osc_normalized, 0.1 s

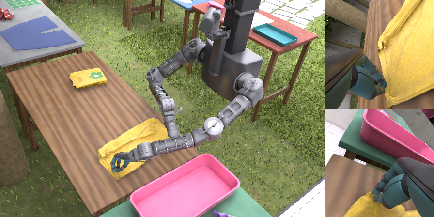R 428 110 51, 1 4 -100, 26 96 4, 0, tips 16 42 123, 22 52 126, 3 48 126, -13 47 122. L 784 120 38, 43 6 -90, -33 94 -9, 0, tips 13 -43 123, 22 -51 126, 4 -51 125, -13 -51 122. Base. Camera 1225 1095 1335, -45 -63 -63, -84 54 6

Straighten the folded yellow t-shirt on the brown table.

[0.007, -0.012, 0.006, 0.000, 0.000, 0.000, 1.00, 0.000, 0.000, 0.000, 0.000, 0.000, 0.000, 0.000, 0.000, 0.000, 0.000, 0.000, 0.000, 0.000, 0.006, 0.006, 0.000, 0.000, 0.000, 0.84, 0.000, 0.074, 0.012, 0.007, -0.070, 0.014, -0.006, -0.069, 0.013, -0.006, -0.062, 0.006, 0.000, 0.000, 0.000]
